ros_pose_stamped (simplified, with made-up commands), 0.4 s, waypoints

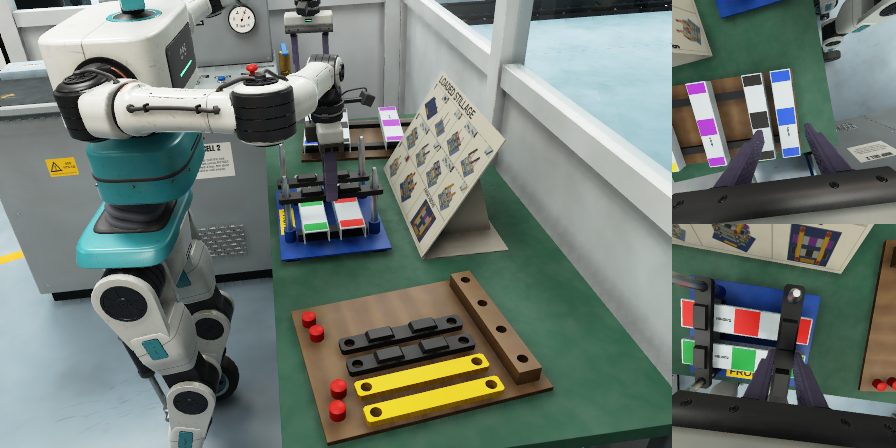R 424 -64 950, 0 0 -100, 12 -99 0, 29. L 380 460 1038, 0 0 -100, -100 -1 0, 68. Base. Camera 440 -1099 1539, -1 84 -55, 100 -2 -4
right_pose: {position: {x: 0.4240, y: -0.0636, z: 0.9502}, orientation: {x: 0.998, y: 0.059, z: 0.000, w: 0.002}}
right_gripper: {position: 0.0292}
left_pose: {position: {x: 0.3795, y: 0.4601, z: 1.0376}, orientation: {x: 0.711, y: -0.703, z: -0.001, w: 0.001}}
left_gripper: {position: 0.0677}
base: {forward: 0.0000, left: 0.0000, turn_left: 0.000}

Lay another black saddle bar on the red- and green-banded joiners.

right_pose: {position: {x: 0.4234, y: -0.0629, z: 0.9038}, orientation: {x: 0.998, y: 0.059, z: 0.001, w: 0.001}}
right_gripper: {position: 0.0002}
left_pose: {position: {x: 0.3795, y: 0.4599, z: 1.0378}, orientation: {x: 0.711, y: -0.703, z: -0.001, w: 0.001}}
